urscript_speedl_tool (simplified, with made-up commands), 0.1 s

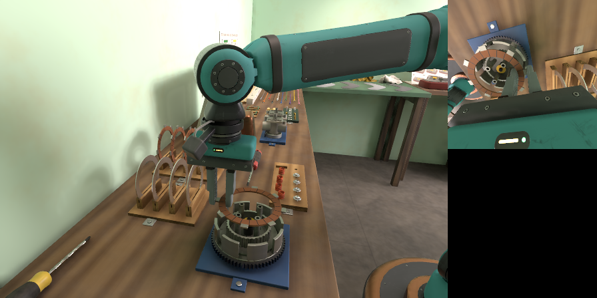R -2 274 412, 0 100 1, -97 0 23, 19. Camera 371, 0 39 92, 100 -1 0

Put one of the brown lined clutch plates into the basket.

speedl(in_tool([0.007, -0.005, 0.076, 0.07, 0.05, -0.09]), a=5)
rq_move(254)
